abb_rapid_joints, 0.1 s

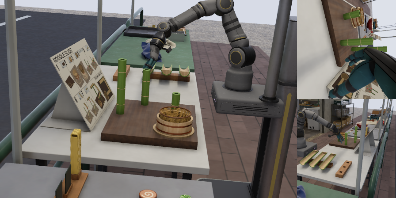R joints 42 25 53 106 32 37 -129, 516 133 135, 52 6 -85, -16 99 -3, 73, tips 13 -4 105, 18 82 105, 3 82 105. Torso joints 502. Base. Camera 399 1877 582, 5 -95 -32, -100 -7 6
MoveAbsJ [41.9,24.7,52.6,106.2,32.5,37.2,-129.4], vmax, fine, tool0;
g_MoveTo 72.9;
Set_thumb [12.6,-3.7,104.7];
Set_index [17.8,82.0,105.3];
Set_middle [2.9,81.6,105.3];
Set_torso [501.8];
Set_base [0.0,0.0,0.0];

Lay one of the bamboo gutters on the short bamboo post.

MoveAbsJ [42.6,21.0,45.2,105.9,32.6,35.4,-115.3], vmax, fine, tool0;
g_MoveTo 73.1;
Set_thumb [13.1,-3.1,104.5];
Set_index [17.7,82.2,105.2];
Set_middle [3.0,81.8,105.3];
